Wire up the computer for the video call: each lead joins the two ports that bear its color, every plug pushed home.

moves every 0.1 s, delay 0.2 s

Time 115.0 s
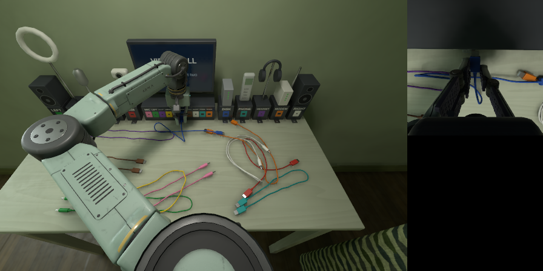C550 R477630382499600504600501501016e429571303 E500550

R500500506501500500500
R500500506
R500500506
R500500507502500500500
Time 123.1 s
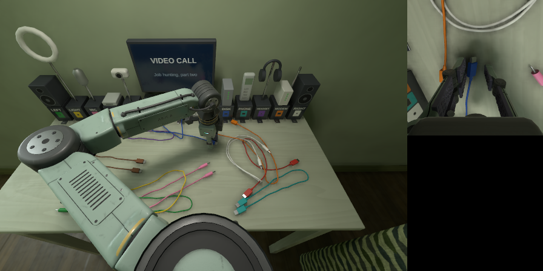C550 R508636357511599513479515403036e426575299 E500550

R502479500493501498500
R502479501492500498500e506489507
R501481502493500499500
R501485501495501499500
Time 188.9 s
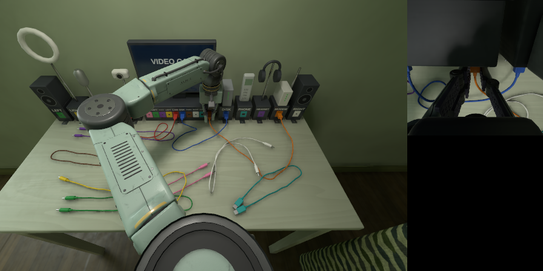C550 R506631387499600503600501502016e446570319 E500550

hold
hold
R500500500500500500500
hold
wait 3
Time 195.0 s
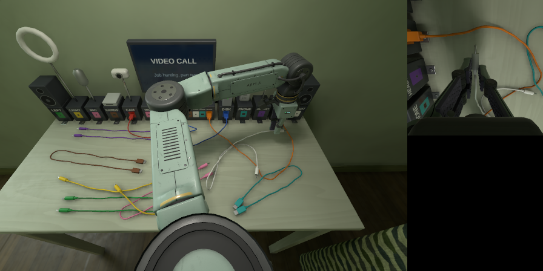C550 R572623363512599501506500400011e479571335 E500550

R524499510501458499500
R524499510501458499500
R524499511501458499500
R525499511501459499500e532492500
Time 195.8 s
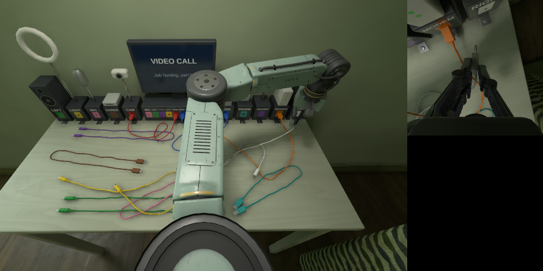C550 R593622373505599513596499470011e504566337 E500550

R520520515
R507518509501498499500
R500510504
R499504502
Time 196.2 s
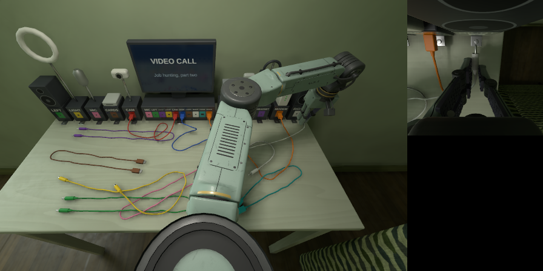C550 R605628379500599514600500501011e522570334 E500550

hold
hold
R500500500500500501490
R500500502500499501500e505496499
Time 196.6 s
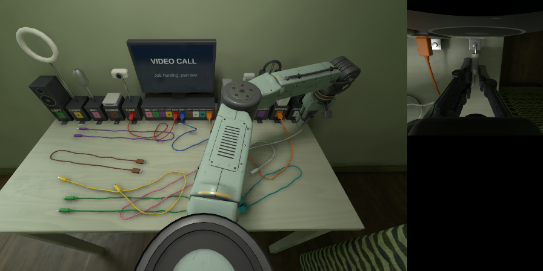C550 R605631381501599515600499501011e522572335 E500550

R500500503500499501500
R500500504
hold
R500500504
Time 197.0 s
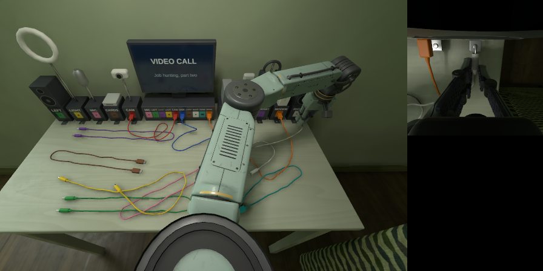C550 R605631381499599515600501502011e523571334 E500550

R500500505501499500500
R500500506
R500500505502500500500
R500500506503500500500
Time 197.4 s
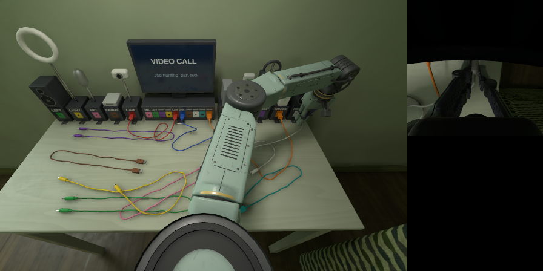C550 R605631383499599515600501503011e524571334 E500550

R500499507504500500500
R500499507
R500498508503500500500
R500498510503500500500
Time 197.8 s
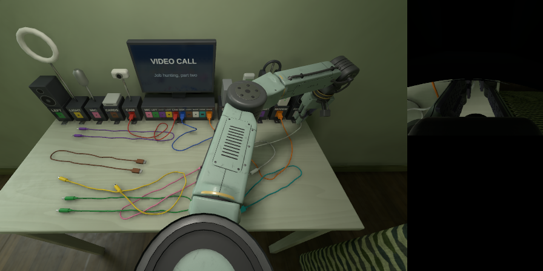C550 R605631385499598518600501503011e525571334 E500550

R500498511
R499499511
R499499511
hold
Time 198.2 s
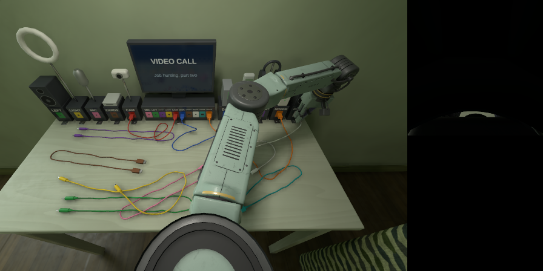C550 R605631387498598518600502503011e526571334 E500550

R499499511504500499500
hold
hold
R500501501500500500500
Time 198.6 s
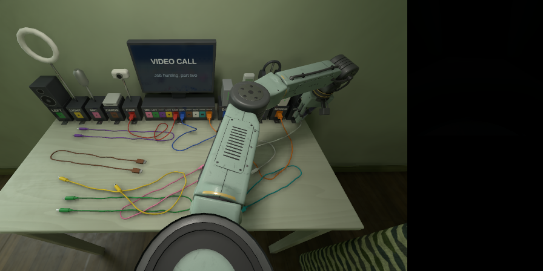C550 R605631387498598518600501503010e527572334 E500550

hold
hold
hold
R500500500
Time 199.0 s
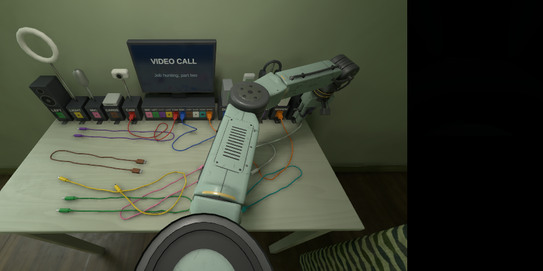C550 R605631386498598518600501502010e527571333 E500550

hold
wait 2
R500500500500500500510
R500500500500500500506
hold
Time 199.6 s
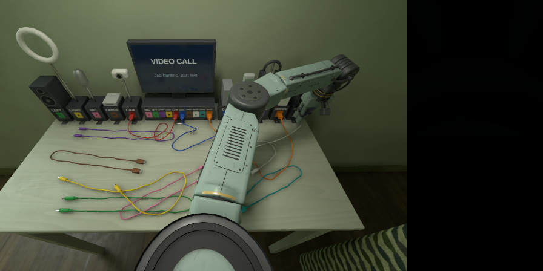C550 R605631386498598518600501503011e526572333 E500550

hold
hold
R500495502502500500500
R500487504503500499521
R498481495502506499500
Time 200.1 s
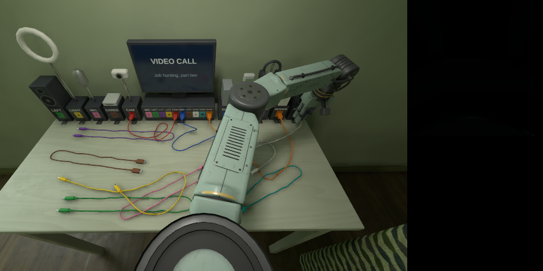C550 R605631386498598518600501503017e526572333 E500550

R496479480500515500500
R491484470499526500500e467491507
R483492469498535500500e457493507
R478498473497540501500
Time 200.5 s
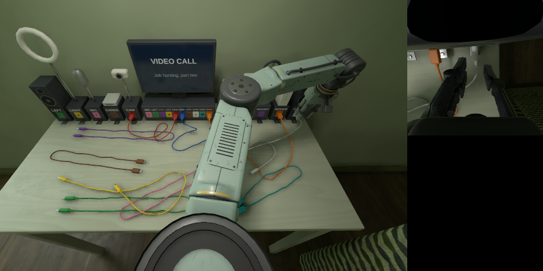C550 R604623382502598521599501488034e521568335 E500550

R478500477497542501500
R478501479498542501500
R478501480498543502500e468505500
R479501481498543502500e476504500
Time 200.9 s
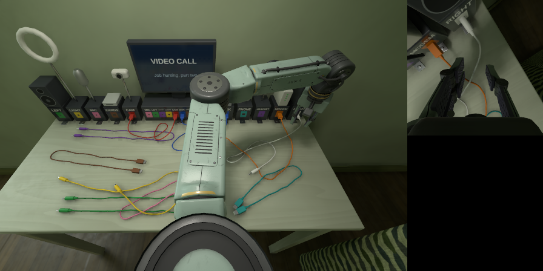C550 R595622371511598514576501435038e504568337 E500550

R481501482498543502500e478505499
R481501483498542502500e482507499
R481502483499543502500e485508499
R482501483499543502500e485504498
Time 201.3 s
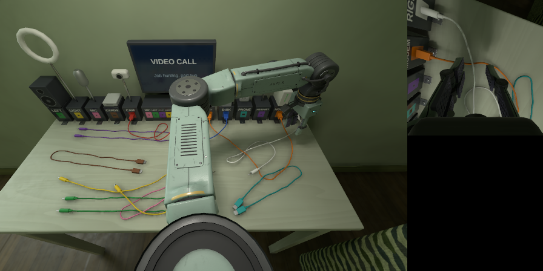C550 R587622363515599504524501403038e492570337 E500550

R482501484500543502500
R482500485500542502500
R482500484500543502500e489503498
R482501484501542502500e489502498
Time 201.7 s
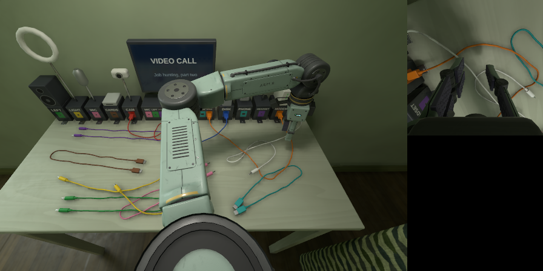C550 R579622356512599495462500408038e485572336 E500550

R481501484501542502500e490501498
R481501484501543501500e490503498
R481501484501543501500e488503497
R481500484501542501500e488501497
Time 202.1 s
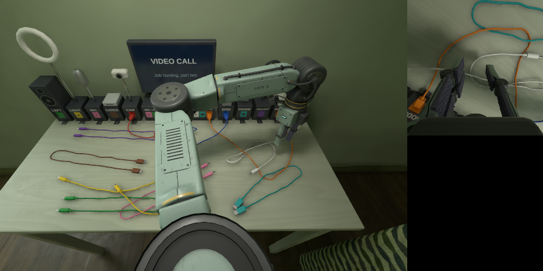C550 R571623349505600492415500447038e481573335 E500550

R480501484501542501500e489501497
R480500483501542501500
R479502481501543500500e482494494
R478501481501541500500e479485492
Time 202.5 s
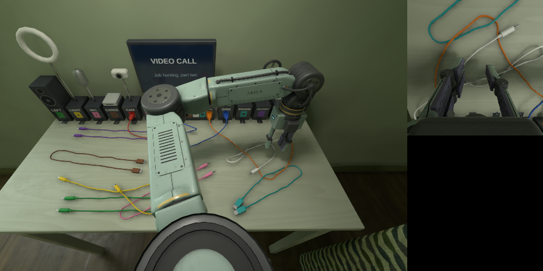C550 R562623342499600492400500508038e475574334 E500550

R475500480501542500500e477491491
R475500479500540499500e478502491
R475501478500536499500e477507490
R478501481500527500500e480505491
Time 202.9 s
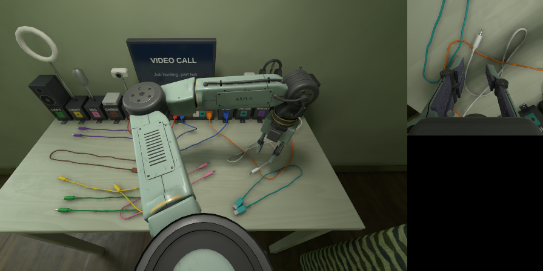C550 R552623333496600496424499565038e466571331 E500550

R483501486500517500500
R490500492500508500500
hold
hold
